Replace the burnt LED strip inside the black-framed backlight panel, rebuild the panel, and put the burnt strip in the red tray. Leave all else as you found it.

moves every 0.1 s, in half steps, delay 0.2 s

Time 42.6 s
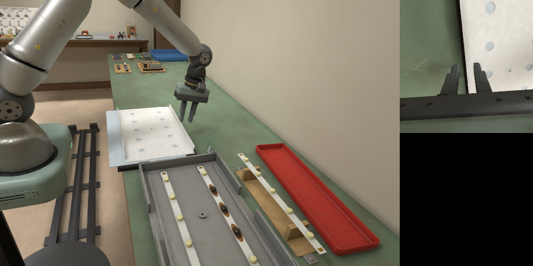C529 R493601453483598495407482468024e434491429

R530502398502500494500
R530502398502500494500
R530502398502500494500
R530502400502500494500
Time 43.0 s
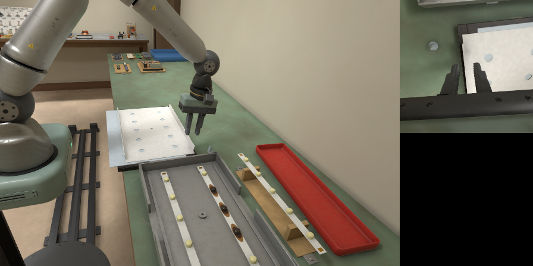C529 R499602430487599496406486468024e436489420

R530502398500500494500
R530502398500500494500
R530502398502500494500
R530502400502500494500
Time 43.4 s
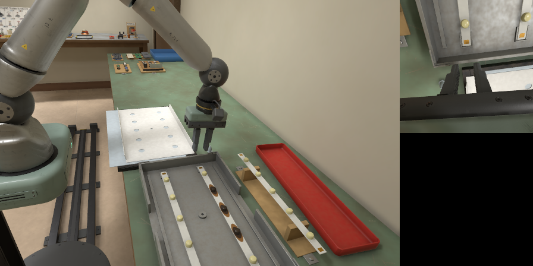C529 R506602408491600497406491468024e439489411

R530502400
R530500400502500494500
R530502400502500494500
R528500404500500494500
